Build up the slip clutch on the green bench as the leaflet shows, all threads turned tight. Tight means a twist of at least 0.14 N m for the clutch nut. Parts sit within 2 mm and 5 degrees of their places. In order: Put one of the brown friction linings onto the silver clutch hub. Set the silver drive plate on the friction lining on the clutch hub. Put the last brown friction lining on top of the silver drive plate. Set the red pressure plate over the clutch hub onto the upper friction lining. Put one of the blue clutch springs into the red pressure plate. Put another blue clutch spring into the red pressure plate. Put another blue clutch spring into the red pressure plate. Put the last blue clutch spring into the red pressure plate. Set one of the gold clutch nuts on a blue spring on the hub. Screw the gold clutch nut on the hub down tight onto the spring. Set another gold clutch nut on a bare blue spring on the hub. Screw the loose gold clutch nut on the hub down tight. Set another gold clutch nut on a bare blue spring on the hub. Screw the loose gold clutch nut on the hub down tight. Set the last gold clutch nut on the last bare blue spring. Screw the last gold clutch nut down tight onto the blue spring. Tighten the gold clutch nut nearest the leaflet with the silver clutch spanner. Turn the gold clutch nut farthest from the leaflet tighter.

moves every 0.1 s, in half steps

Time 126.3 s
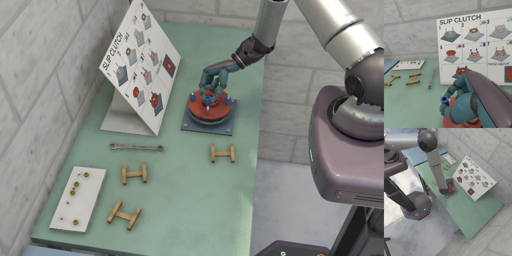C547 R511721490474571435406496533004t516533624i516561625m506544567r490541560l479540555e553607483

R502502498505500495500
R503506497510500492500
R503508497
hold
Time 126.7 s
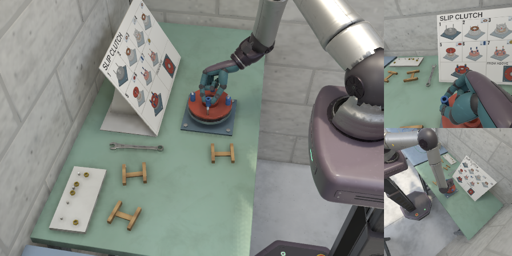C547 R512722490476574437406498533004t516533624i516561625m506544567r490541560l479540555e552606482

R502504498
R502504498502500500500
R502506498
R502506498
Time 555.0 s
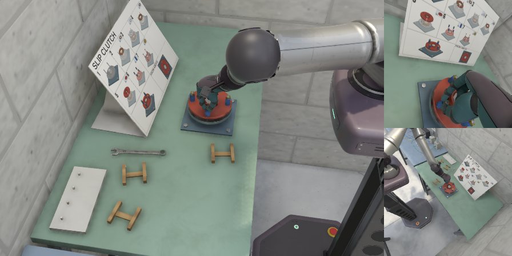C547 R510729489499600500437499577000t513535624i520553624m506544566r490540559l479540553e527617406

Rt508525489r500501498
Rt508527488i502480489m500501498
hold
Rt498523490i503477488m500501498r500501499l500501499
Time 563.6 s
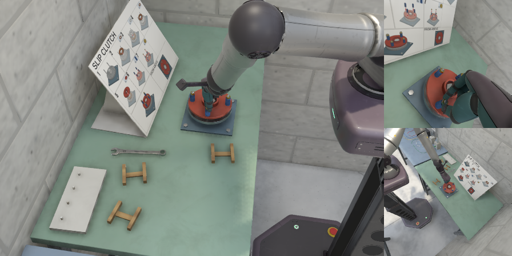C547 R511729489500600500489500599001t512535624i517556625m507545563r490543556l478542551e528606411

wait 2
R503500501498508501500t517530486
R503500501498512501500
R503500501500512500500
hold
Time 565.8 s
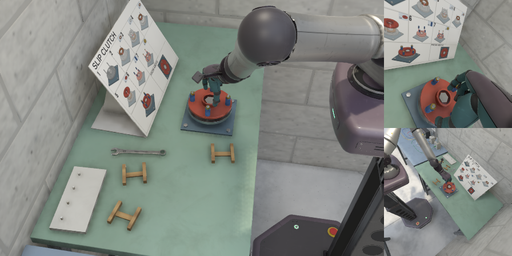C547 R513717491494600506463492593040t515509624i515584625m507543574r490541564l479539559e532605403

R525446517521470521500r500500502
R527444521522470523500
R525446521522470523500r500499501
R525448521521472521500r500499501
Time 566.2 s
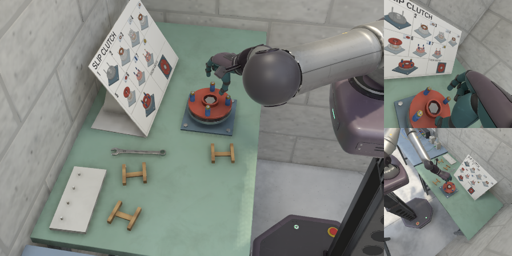C547 R517708495479596516449476583040t515509624i515584625m507543574r490540565l479539559e534618392

R521454517517474519500e500578487
R517462514514480516500e498560495
R511476510509488511500
hold
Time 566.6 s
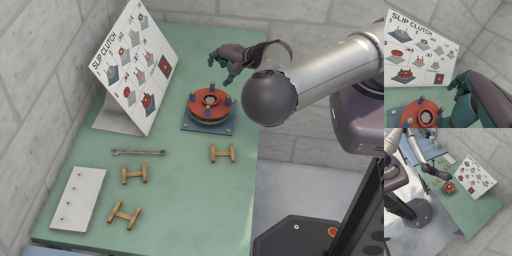C547 R519702497469593520443465574040t515509624i515584625m507543574r490540566l479539559e534629390

hold
hold
hold
hold
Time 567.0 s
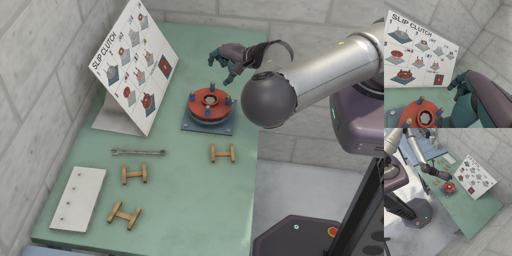C547 R519702497469593521443464574040t515509624i515584625m507543574r490540566l479539559e534630390

hold
hold
hold
hold
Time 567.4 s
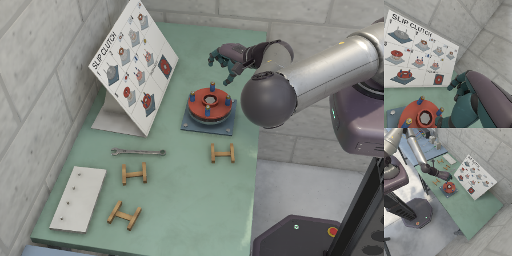C547 R519702497469593521443464574040t515509624i515584625m507543574r490540566l479539559e534630390

done
